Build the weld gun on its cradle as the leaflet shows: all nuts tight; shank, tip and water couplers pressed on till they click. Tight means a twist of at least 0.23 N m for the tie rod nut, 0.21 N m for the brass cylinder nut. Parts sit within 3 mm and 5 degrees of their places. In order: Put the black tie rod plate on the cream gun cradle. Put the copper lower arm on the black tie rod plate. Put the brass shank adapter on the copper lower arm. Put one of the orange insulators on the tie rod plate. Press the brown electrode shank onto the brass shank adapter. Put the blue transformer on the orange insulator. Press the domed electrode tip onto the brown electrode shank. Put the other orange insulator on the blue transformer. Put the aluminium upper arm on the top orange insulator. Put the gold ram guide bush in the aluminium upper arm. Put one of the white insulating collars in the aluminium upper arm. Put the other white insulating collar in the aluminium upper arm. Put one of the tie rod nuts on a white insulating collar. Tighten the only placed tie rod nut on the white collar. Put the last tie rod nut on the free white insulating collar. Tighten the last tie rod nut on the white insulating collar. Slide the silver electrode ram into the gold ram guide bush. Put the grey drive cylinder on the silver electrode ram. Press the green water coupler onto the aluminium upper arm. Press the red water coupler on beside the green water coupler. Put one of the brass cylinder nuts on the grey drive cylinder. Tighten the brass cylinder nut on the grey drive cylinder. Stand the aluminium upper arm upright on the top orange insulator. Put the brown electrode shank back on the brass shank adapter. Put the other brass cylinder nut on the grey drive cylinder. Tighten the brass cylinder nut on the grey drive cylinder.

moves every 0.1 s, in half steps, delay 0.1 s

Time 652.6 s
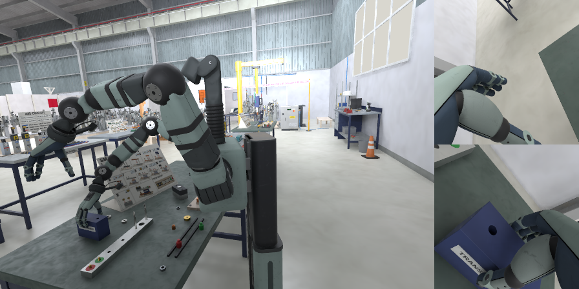C511 R366613462500600500461500408055t512504605i518571606m503572605r489572602e427523507 L383545401501600500600499504081t513510603i518411604m503411605r489410602e475489377

Rt500502500
Rt500502500
Rt500502500i500501500
Rt500503500
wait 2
Rt500506500i500496500m500497500r500499500
Rt501522497i500487499m500492499r500496500
R504498500t503537490i499478497m500488498r500494500
Rt504540487i499477496m500487497r500493500
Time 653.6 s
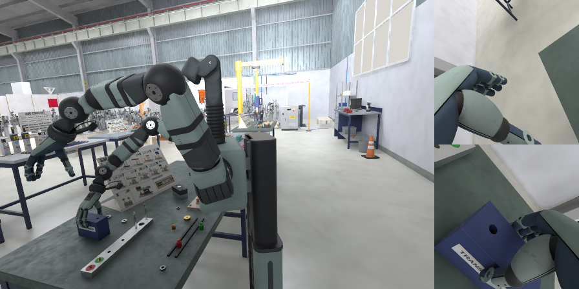C511 R366613462500600500461500408049t512510605i518571605m503572605r490572602e427523507 L383545401501600500600499504081t513510603i518411604m503411605r489410602e475489377

Rt504541485i499475495m500484496
Ri500474495r500493499
hold
Rm501484497
R504494500
R504488500500502500500
R503486499500510500500
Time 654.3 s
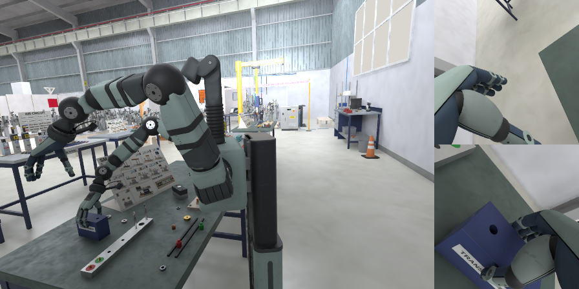C511 R366613462500600500461500408048t512510605i518570605m503571605r489571602e427523507 L383545401501600500600499504081t513510603i518411604m503411605r489410602e475489377

R503486499499518502500
R503486499499526502500
R501486498500532500500
R501486498500536500500
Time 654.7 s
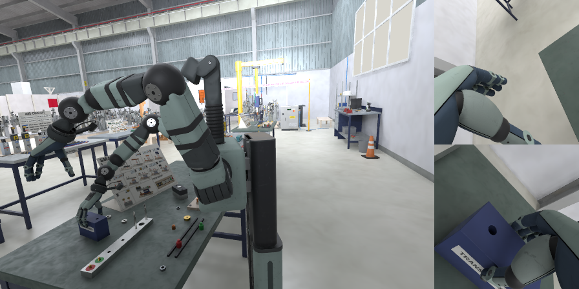C511 R366613462501600500447500415048t512510605i518570605m504571606r489571602e428520507 L383545401501600500600499504081t513510603i518411604m503411605r489410602e475489377

R500486500499536502500
R500488500501536503500
R500488500502536501500
R503488499500534500500
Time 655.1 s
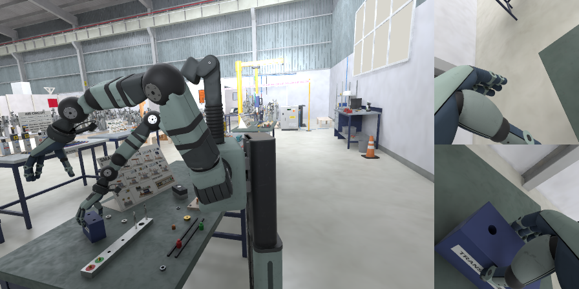C511 R366613461500600500427500432048t513510605i518570605m504570606r489571602e430517504 L383545401501600500600499504081t513510603i518411604m503411605r489410602e475489377

R502488501500534500500
R502488501500536500500
R502488501502536501500
R502488501502536501500
